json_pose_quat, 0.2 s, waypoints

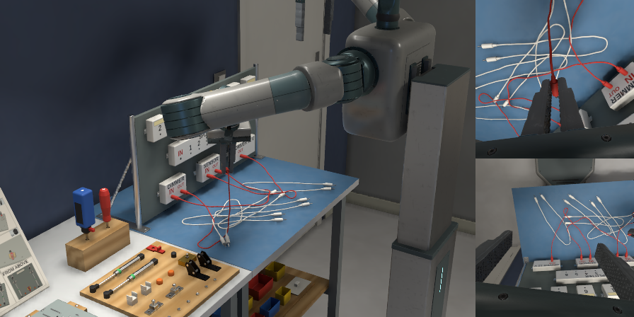R 342 -105 1466, 1 0 -100, 18 98 0, 128. L 450 229 1092, 20 -21 -96, 73 69 0, 11. Base. Camera -655 1761 1909, 53 -76 -38, -82 -57 -1
{"right": {"position": [0.342, -0.105, 1.466], "rotation": [0.006, 0.090, 0.996, 0.000], "gripper": 0.128}, "left": {"position": [0.450, 0.229, 1.092], "rotation": [0.135, 0.392, 0.908, -0.058], "gripper": 0.011}, "base": [0.000, 0.000, 0.000]}

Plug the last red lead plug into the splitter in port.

{"right": {"position": [0.342, -0.105, 1.467], "rotation": [0.007, 0.090, 0.996, 0.001]}, "left": {"position": [0.471, 0.226, 1.117], "rotation": [0.150, 0.220, 0.963, -0.032], "gripper": 0.000}}
